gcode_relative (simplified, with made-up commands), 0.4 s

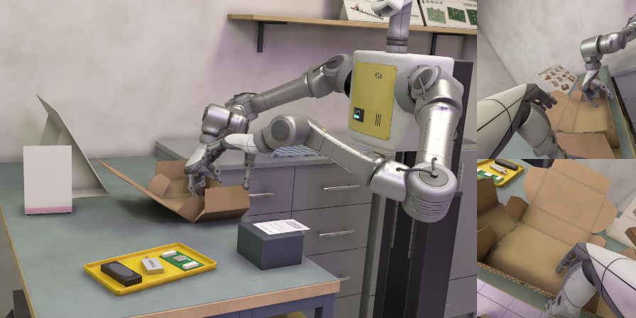R 580 -136 31, -34 14 -93, 94 5 -34, 35, tips 13 16 133, 16 88 135, 7 47 80, -11 44 71. L 607 99 157, 13 -41 -90, -61 68 -40, 104, tips 9 10 133, 25 -112 135, 7 -112 135, -11 -112 131. Base. Camera 1139 1469 522, -37 -90 -22, -93 36 6

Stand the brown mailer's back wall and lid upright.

T1 G91 G1 X0.0 Y0.0 Z0.0 A0.0 B0.0 C0.0 S43.1
T2 G91 G1 X19.0 Y20.4 Z-2.6 A-0.7 B19.1 C15.8 S103.7
